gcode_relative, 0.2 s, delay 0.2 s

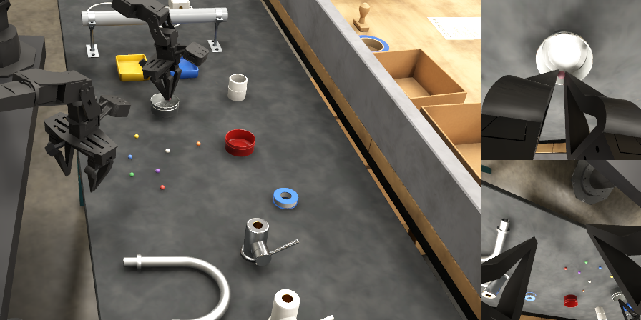R 314 -225 129, 0 0 -100, -70 71 0, 66. L 507 188 48, 15 -10 -98, 53 85 -1, 8. Camera 384 -1267 977, 17 78 -61, 99 -14 9

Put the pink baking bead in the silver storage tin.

T1 G91 G1 X0.0 Y0.0 Z0.0 A0.0 B0.0 C0.0 S65.7
T2 G91 G1 X-0.3 Y-0.1 Z-8.8 A0.0 B0.0 C0.0 S4.1
